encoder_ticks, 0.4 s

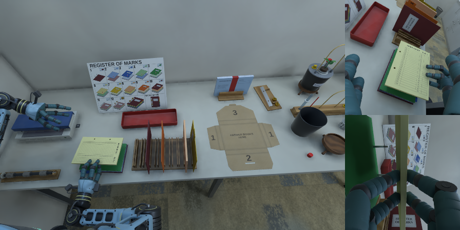R joints 24 23 -95 102 -68 -90 102, 404 -21 97, 100 1 -1, 1 0 100, 1, tips 19 -8 130, 19 9 130, -19 8 131, -19 -8 130. L joints 42 21 -12 75 -94 97 -127, 553 118 240, -1 -87 -49, -87 -24 43, 112, tips 19 66 131, 19 -66 131, -19 -66 131, -19 66 131. Torso joints 740. Base. Camera 106 -427 909, 58 6 -81, 6 -100 -3
2316,2307,965,3210,1275,1025,3204,1,19,-8,130,19,9,130,-19,8,131,-19,-8,130,2522,2282,1914,2900,980,3150,598,112,19,66,131,19,-66,131,-19,-66,131,-19,66,131,740,0,0,2048

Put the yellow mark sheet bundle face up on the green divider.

2313,2305,964,3200,1273,1028,3212,0,19,20,112,19,-33,92,-19,-35,93,-19,32,95,2522,2282,1914,2901,980,3149,598,112,19,66,131,19,-66,131,-19,-66,131,-19,66,131,740,0,0,2048
